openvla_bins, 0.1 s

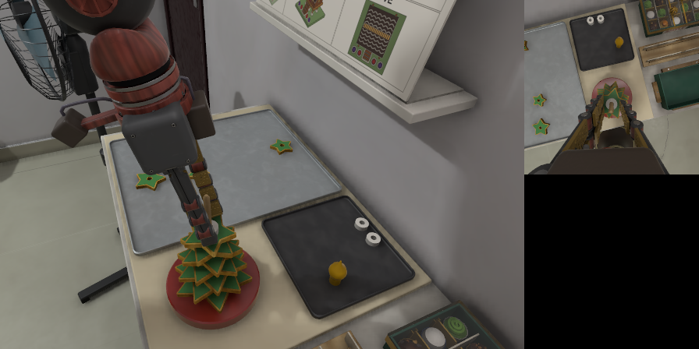R -72 55 437, 16 71 68, 23 65 -73, 32. Camera 497, 4 -76 -65

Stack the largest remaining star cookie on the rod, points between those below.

121 125 124 128 128 128 62
